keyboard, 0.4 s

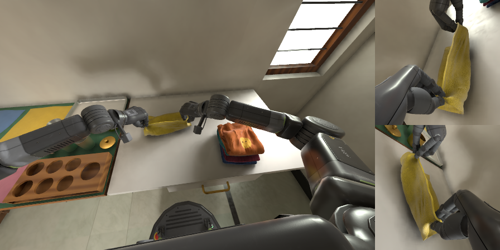R 1 463 415, -5 96 27, -84 -19 50, 0, tips 15 42 124, 22 51 126, 6 49 126, -12 47 122, -28 49 109. L -205 463 385, -3 96 27, -66 19 -73, 0, tips 14 -41 125, 22 -52 126, 2 -50 125, -13 -47 121, -28 -49 109. Base. Head -8 48. Camera 1381, 0 77 64, 100 -1 0

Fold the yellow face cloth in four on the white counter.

R> d6 f26 s38 k1 l1 L> d5 f26 s37 k2
